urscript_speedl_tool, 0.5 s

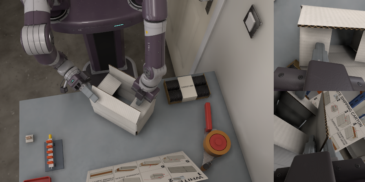R -152 1024 442, 72 23 -66, -25 -80 -54, 20. L 25 1029 429, -21 97 -14, -79 -8 61, 0. Base. Camera 1205, 1 91 42, 100 -1 0

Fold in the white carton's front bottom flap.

speedl(in_tool([0.015, -0.003, 0.003, -0.06, -0.10, 0.06]), a=5) # right
rq_move(209) # right
speedl(in_tool([0.008, -0.001, 0.000, 0.00, 0.00, 0.00]), a=5) # left
rq_move(255) # left
set_base([0.000, 0.000, 0.000])
